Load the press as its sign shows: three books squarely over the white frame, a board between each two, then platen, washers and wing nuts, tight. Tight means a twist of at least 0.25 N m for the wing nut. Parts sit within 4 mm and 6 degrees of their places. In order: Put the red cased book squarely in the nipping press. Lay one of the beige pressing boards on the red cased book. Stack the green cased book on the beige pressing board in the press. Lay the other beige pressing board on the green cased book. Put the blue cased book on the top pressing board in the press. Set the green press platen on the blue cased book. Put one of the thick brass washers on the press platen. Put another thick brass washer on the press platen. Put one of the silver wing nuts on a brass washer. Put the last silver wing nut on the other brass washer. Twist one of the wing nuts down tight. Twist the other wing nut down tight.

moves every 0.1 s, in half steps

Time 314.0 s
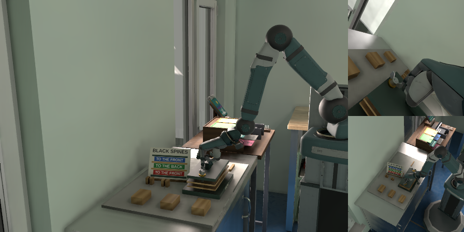C513 R531635605475597504404475514000t521544580i517552626m506544574e600507599

R517502495i501496499
Ri501494498
R510502498i501493498
Ri501492498
Ri501491498
Ri502487496
Ri502486495
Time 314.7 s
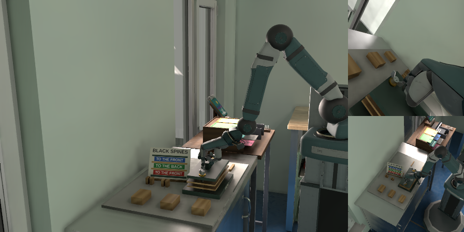C513 R532635605475597504404474514000t521544580i516556627m506544574e600507599

Ri503485495
Ri503484494
Ri503483494
hold
Ri503482493
R512502496i503482493
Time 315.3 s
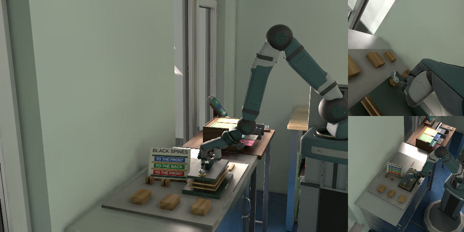C513 R532635605475597504404474514000t521544580i518554627m506544574e600507599

hold
R512502490i496482492
Ri496483493
Ri497480492
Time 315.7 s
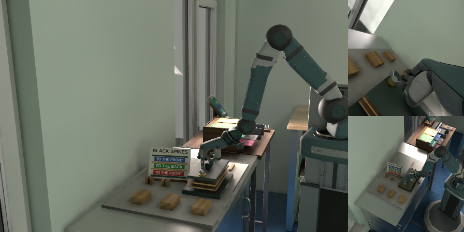C513 R532635606475597504404474514000t521544580i523552626m506544574e600507599

Ri497483493
Ri503482493
R513502494i505480492
R517502491i505480492
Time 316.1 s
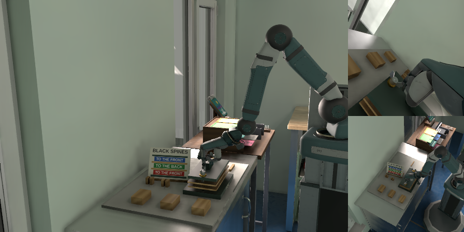C513 R532635605475597504404474514000t521544580i517551625m506544574e600507599

R517502491
Ri505479491
hold
Ri506478490
R513500494
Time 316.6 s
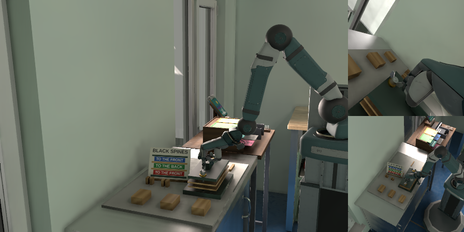C513 R532635605474597504404474514000t521544580i517551626m506544574e600507599

R502498502i506477490
R493492507500502498500i506477489
R495470507i506478490
R501450504
